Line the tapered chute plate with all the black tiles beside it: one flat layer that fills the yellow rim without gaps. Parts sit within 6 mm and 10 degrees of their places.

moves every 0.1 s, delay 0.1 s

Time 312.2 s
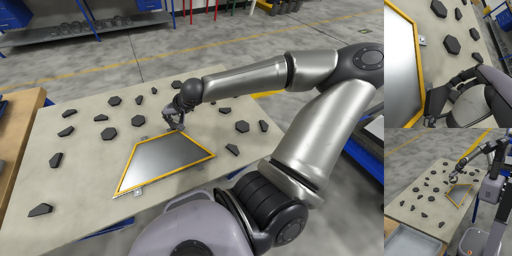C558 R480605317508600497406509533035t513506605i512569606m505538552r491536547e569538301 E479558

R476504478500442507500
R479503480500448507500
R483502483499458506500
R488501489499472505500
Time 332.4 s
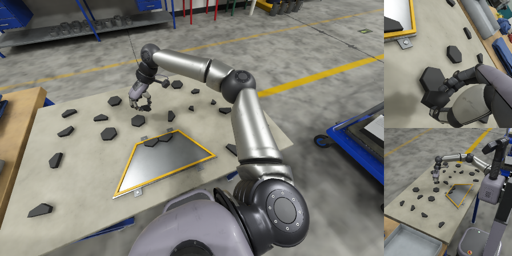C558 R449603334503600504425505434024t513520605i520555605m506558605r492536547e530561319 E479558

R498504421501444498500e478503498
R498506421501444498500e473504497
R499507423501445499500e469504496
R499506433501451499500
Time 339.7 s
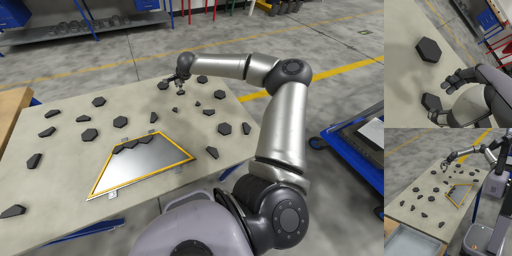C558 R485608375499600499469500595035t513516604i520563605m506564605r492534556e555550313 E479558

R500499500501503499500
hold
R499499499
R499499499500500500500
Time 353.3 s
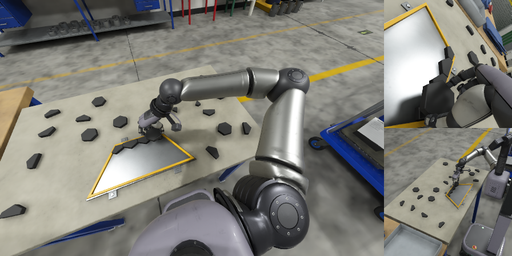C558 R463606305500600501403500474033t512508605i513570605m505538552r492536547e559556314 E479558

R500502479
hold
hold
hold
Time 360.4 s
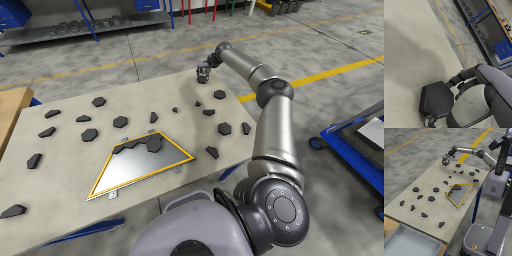C558 R514614401500600500435500576033t512507605i513569605m505536556r492534551e558566316 E479558

R496479493500498500500
R490472483500495499500t501517498m500501498r500501498
R480472467499490499500
R470478449498484498500
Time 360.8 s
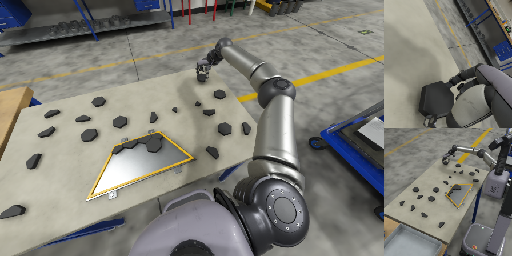C558 R512608399500600500432500574034t513507605i513569605m505537554r492534549e560563315 E479558

R461485435498479498500r500501499
R457491427498476498500e522492488
R454493424498475498500e516495491
R454494423498475497500e510496494
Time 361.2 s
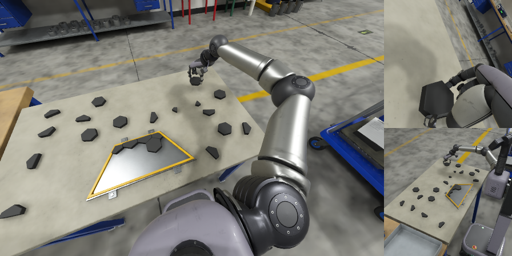C558 R501604380503600499418503557034t513507605i514569605m505537553r492536548e567559311 E479558

R453495422498475497500
R453497422498474497500
R453497423498474497500
R453499423498474497500e485493506
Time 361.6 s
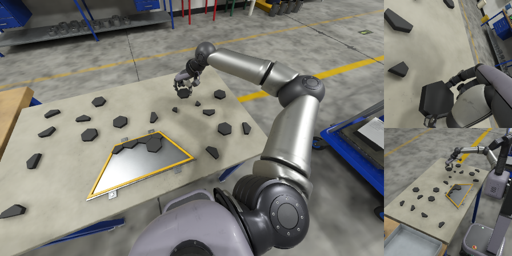C558 R486603356506600499406507533034t513507605i514569605m505537553r492536547e567557310 E479558

R454500422499475497500e480494508
R454501422499475497500
R454502422499475497500
R454503423499475497500
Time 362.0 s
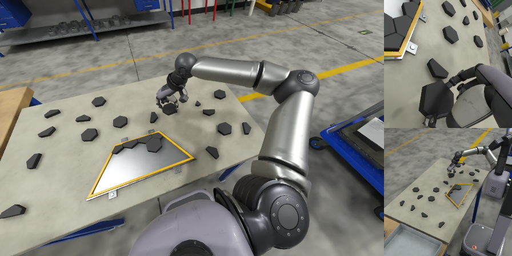C558 R472603332510599500401510506034t513507605i514569605m505537553r492536547e560555313 E479558

R454504423500475497500e455491511
R454505423500475497500e449492510
R458505428500477497500e447494508
R464504439500480498500
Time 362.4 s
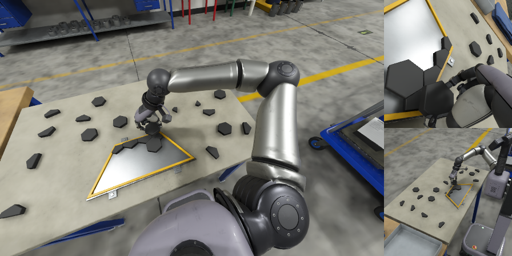C558 R458604308514599503403514479034t513507605i514569605m505537553r492536547e545551316 E479558

R474503455500485499500
R485502473
R493500487500496500500
hold
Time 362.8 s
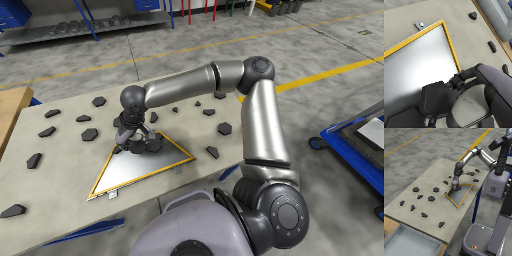C558 R450606295515599506408516464034t513507605i514569605m505537553r492536547e536550317 E479558

hold
hold
R499505499
R498510499
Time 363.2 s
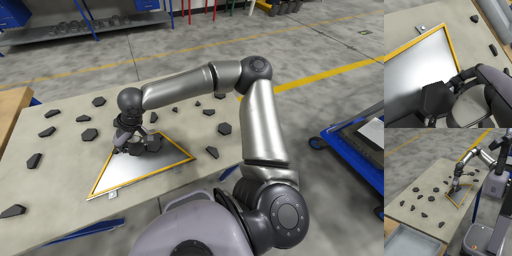C558 R449606294514599506408516464034t513507605i514569605m505537553r492536547e536550317 E479558

R498514499t502516499i500483498r500501499
R498514500
R500510502
R501506503t501513499i501487499
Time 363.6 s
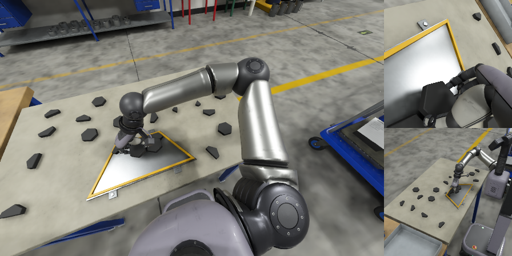C558 R449610294515599506408516464034t514507605i512569605m505537553r492537547e535552317 E479558

R501503503t500504500i501496500
R501501502t500499500i501501500
Rt499498500i500502500
Rt499497500i500503500
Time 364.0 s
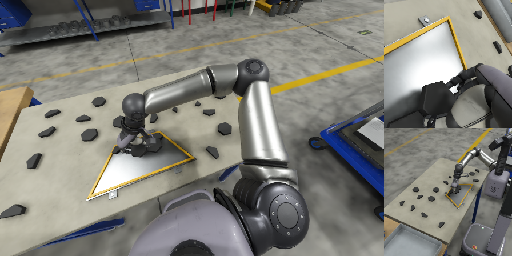C558 R449611295514599506408515464037t513505605i513571605m505537553r492537547e535552318 E479558

Rt500496500i500504500
Rt500497500i500505500m500499504r500499504
Rt500499500m500500505r500497505
Rm500500505r500498506
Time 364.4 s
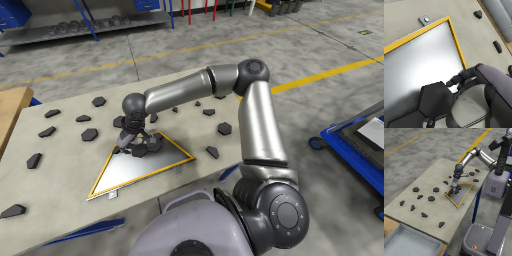C558 R449611296514599506408516464042t513502605i512576606m505537556r492535550e535552318 E479558

Rm500500505r500499505
Rm500500504r500500504
Rm500500503
hold
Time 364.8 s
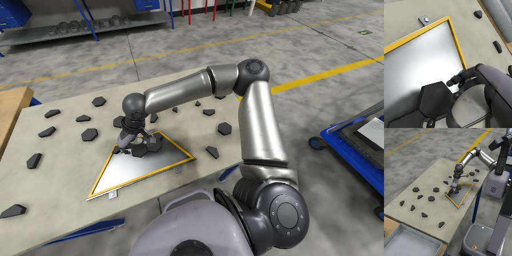C558 R449611296514599506408516464042t513502605i512576606m505537562r492534555e535552318 E479558

Rm500500501
hold
R500498499t499498500i500502500
R500492499
R498485501t500498500
R491482509499501502500e498500500
R482483520499502503500e492504501
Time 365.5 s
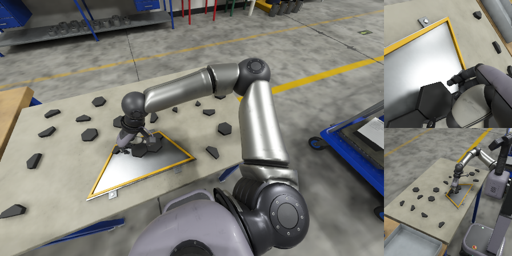C558 R449608296514599506408515464045t512500605i512578606m505537562r492534555e535551317 E479558

R467488539498504505500e482512503
R455491554498505507500e471516503
R446498565497506508500e461523502
R444504567498507508500e455526499
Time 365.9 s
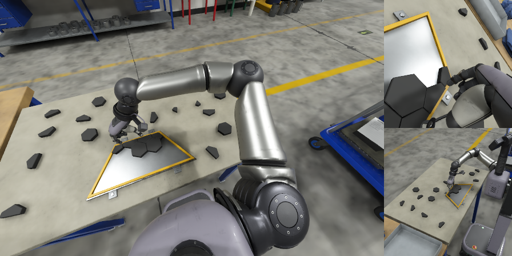C558 R439604308509600503406510467045t513500605i512578606m505537562r492534555e528556318 E479558

R450509561498506508500
R459511549499505507500
R474508531
R486505516
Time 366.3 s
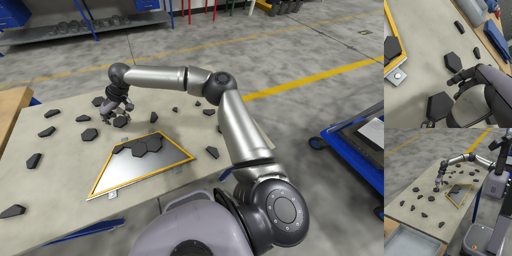C558 R424607326502600499404501473045t513500605i512578606m505537562r492534555e515563317 E479558

hold
hold
hold
hold
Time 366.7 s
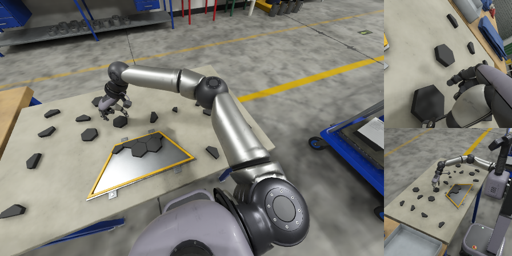C558 R421608329500600500404500474045t513500605i512578606m505537562r492534555e514564316 E479558

R500509500
R500517500500499500500t500503500i500497500
R500520500t500504500i500496500
R499516499t500504500
R499509499t500504500i500496500
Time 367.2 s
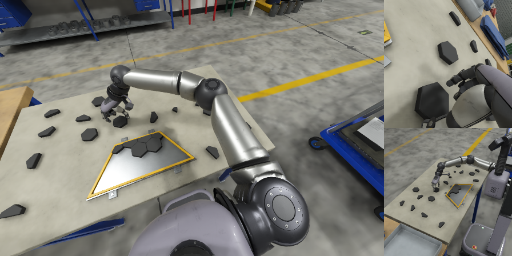C558 R421612329500600500404500473041t513502605i512575606m505537562r492534555e513566317 E479558

R500504499t500504500i500496500
Ri500496500
Rt500503500i500496500
Rt500499500i500501500
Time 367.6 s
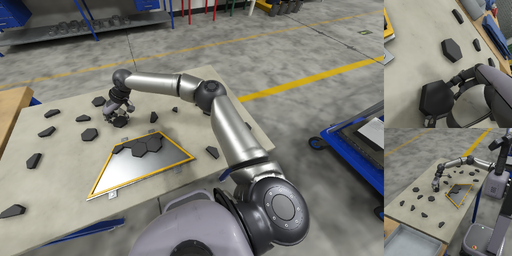C558 R421614330500600500404500473036t513506605i512572606m505537562r492534555e513567317 E479558

Rt500505500i501494500m500500499
Rt500511499i501488499m500500497r500500497
Rt501516499i502484499
Ri501485499m500500497
Rt501517498i501483498m500500497r500500498
R500498499r500500498
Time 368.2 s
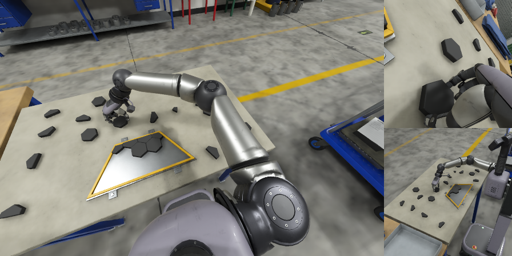C558 R421614330500600500404500473033t513508605i513570606m505537558r492534552e513567317 E479558

R500492499m500500497r500500498
R500483497r500500498
R504474487501499499500
R509469472501498498500m500500498r500500498e514479501
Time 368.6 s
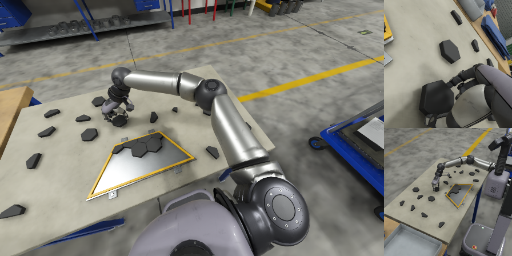C558 R421610329500600500404500473033t513508604i512570605m505537555r492534550e514564316 E479558

R517472451502497495500e520473501
R524479433502496493500e523470500
R529490420503495491500m500501498r500501499e521470498
R531499417503494491500e515472496
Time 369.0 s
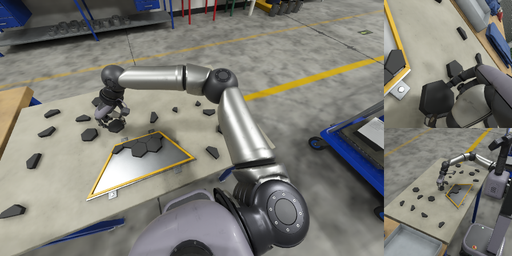C558 R428603311506600502405507469033t513508604i512570605m505537554r492534548e520556317 E479558

R529506425503495492500e509477495
R524508438502496493500
R516507459r500501499
hold
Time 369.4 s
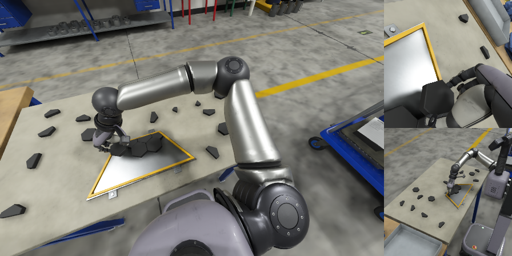C558 R436605291513599506407515465033t513508604i512570605m505538552r492535547e522549315 E479558

hold
hold
hold
hold
R499504499
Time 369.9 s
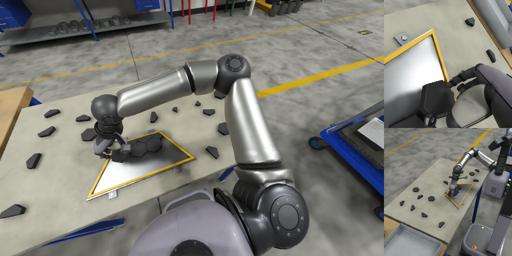C558 R437606289514599506408516465033t513508604i512570605m505538552r492536547e522548315 E479558

R498510500499499500500
R498513500
R499513500
R500510503
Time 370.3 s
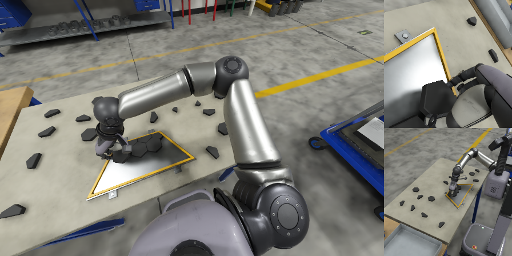C558 R436609289514599505408515464033t513508604i512570605m505538552r492536547e521550315 E479558

R501506505t500512499i501487499
R501503505t500504500i500496500
Rt500499500i500501500
Rt500498500i500502500
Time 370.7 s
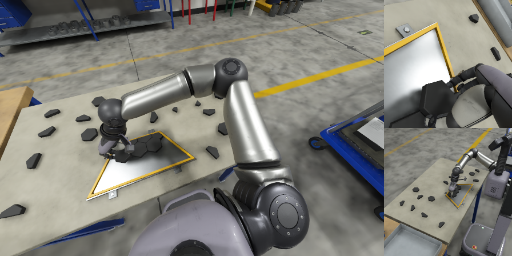C558 R437611290514599505408515464035t513507604i512571605m505538552r492536547e522551316 E479558

R500499500t500497500i500503500
Rt500496500i500504500
Ri500504500m500499504r500499504
Rm500498506
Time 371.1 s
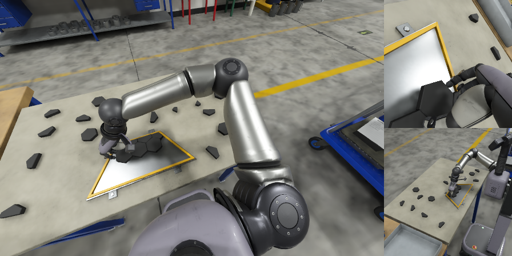C558 R437611291514599505408515464041t513503604i512575606m505538553r492536547e522551316 E479558

R500498499t500497500i500503500m500499506r500499504
R500494499m500500505r500499505
R500488499m500500504
R500484500m500500503r500499504
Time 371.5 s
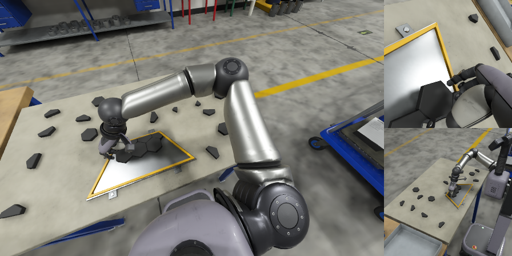C558 R437609290514599505408515464045t513500604i512578606m505536560r492534554e522550316 E479558

R500483500m500500502e502496499
R500488499e501498500
R500493499
hold
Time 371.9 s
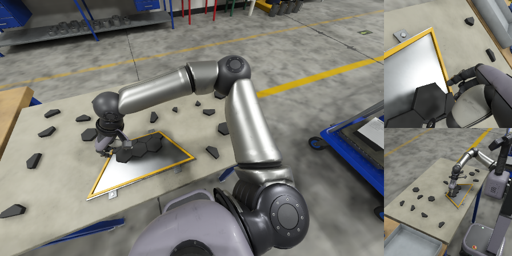C558 R437605291514599505408515464045t513500604i512578606m505536562r492534556e523549315 E479558

hold
hold
B501502503
B505507513
B509513528
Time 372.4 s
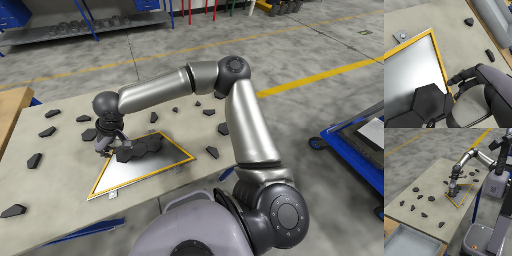C558 R437605291514599505408515464045t513500604i512578606m505536562r492534556e521549316 E479558

B514520543
B517527555
B520532563
B522534570
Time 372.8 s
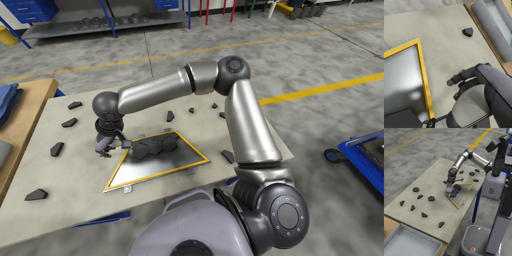C558 R436605290514599505408515464045t513500604i512578606m505536562r492534556e517549316 E479558

B523536573
B522536573
B521534570
B519530563
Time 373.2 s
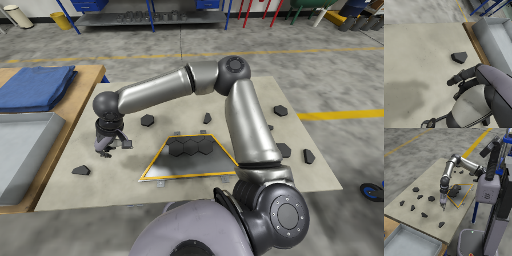C558 R437605290514599505408515464045t513500604i512578606m505536562r492534556e519549316 E479558

B517526553
B513520541
B509513527
B504505512
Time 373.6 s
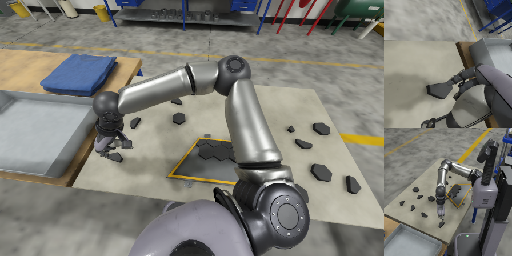C558 R437606290515599505408515464045t513500604i512578606m505536562r492534556e522549315 E479558

hold
hold
hold
hold
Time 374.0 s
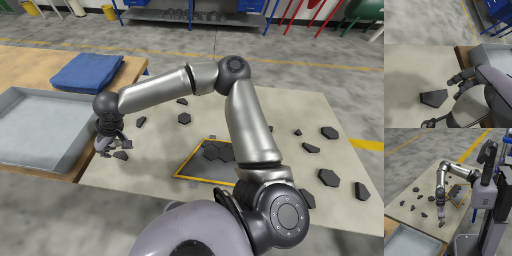C558 R437605291514599505408515464045t513500604i512578606m505536562r492534556e522549316 E479558

R502499511
R506497526500501502500
R511495548499501503500
R514494566499502504500e527520509
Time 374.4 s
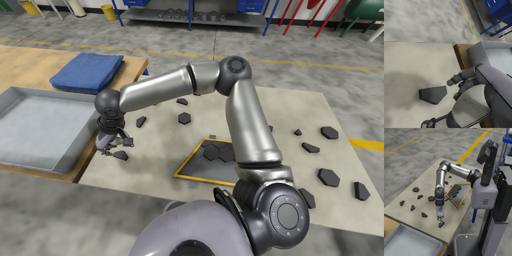C558 R438605295513599505408514464045t513500604i512578606m505536562r492534556e526551317 E479558

R517495579498502505500
R519498585498503505500
R520501586498503505500
R519504586499503505500
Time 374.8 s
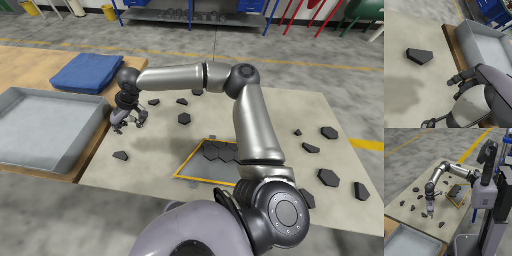C558 R443604319508600502406509466045t513500604i512578606m505536562r492534556e534558319 E479558

R519506586499502505500e499523503
R518509584499502505500
R517510573499502504500
R514509559500502504500
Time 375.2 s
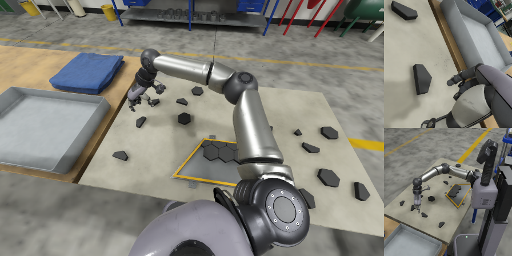C558 R448606347503600500405503468045t513500604i512578606m505536562r492534556e531565320 E479558

R509506537
hold
hold
hold
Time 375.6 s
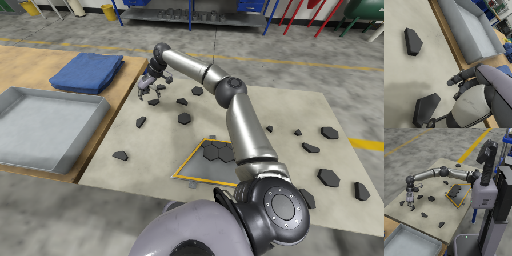C558 R451608359500600500405500470045t513500604i512578606m505536562r492534556e528567320 E479558

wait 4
R499498499
hold
hold
hold
R502502500500501500500
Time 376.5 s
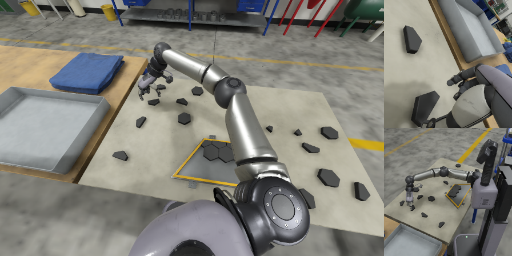C558 R451608359500600500405500470045t513500604i512578606m505536562r492534556e527567320 E479558

R505505500
R505511501
R504515500500501500500t500504500i500497500
R502515499t500505500i500496500
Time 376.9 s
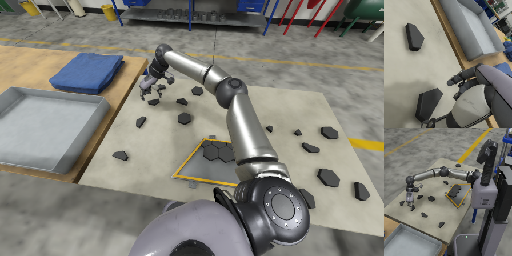C558 R452611360500600500404500471044t513500604i512578606m505536562r492534556e529568320 E479558

R500513499
R500508499t500504500i500496500
Rt500504500i500496500
Ri500496500
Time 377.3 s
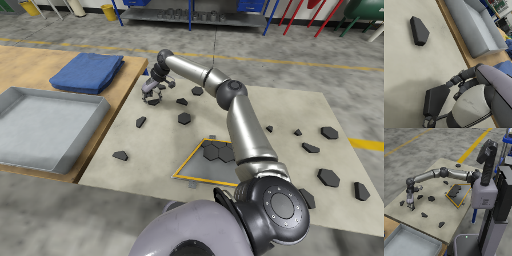C558 R453614360500600500404500471036t513506604i512573606m505536562r492534556e529569320 E479558

Rt500504500i500496500
Rt500502500
Rt500507500i501492500m500500498r500500498
Rt501512499i502487499m500500497
Ri501488499r500500497
Rt501514499i501487499m500500497
Ri501487499m500500497r500500498
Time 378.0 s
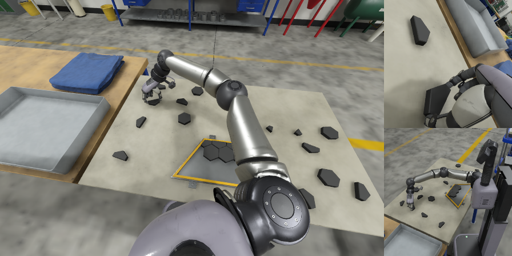C558 R453614360500600500404500471033t513508604i513570605m505536559r492534553e529570320 E479558

R499498499r500500498
R499491499m500500497r500500498
R499483499
R500473498m500500498r500500498
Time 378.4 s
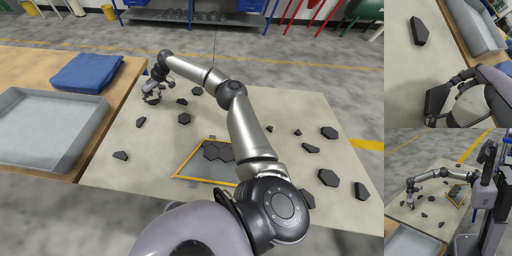C558 R453613360500600500404500471033t513508604i513570605m505537555r492534551e529569320 E479558

R500469498
R500475498m500501498r500500498e498492500
hold
hold
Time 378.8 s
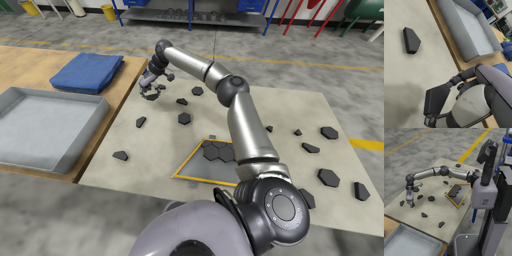C558 R453605360500600500404500471034t513508604i513570605m505537553r492534549e529566320 E479558

Rr500501499
hold
hold
B498498502
Rt502514499i500487499r499501499 B492490506
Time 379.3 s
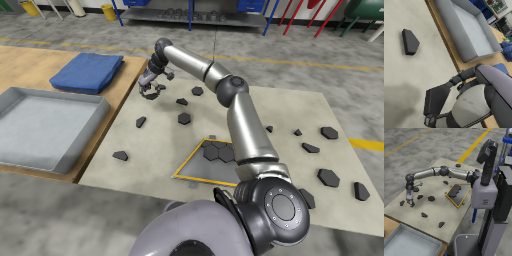C558 R453605360500600500404500471034t513508604i513570605m505538553r492535548e529566320 E479558

B484480511
B476470517
B469462521
B465455525
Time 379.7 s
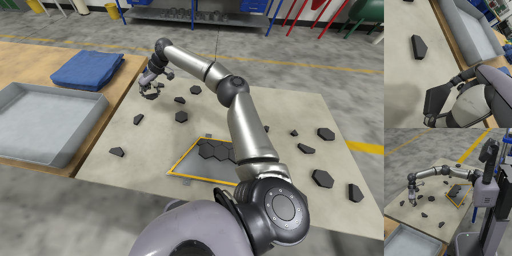C558 R453605359500600500404500471034t514508605i512570605m505538553r491536547e532566319 E479558

B462451527
B461450528
B462451528
B465455526
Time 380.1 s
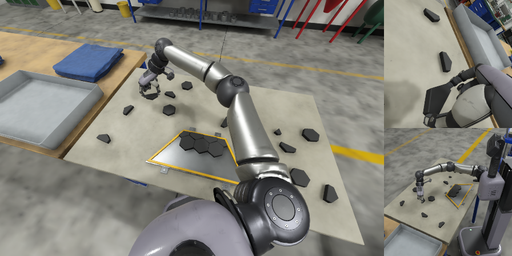C558 R453604360500600500404500471034t514508605i512570605m505538553r491536547e531566319 E479558

B470461522
Rt500514499r500501500 B476470517
B483479512
B492490506
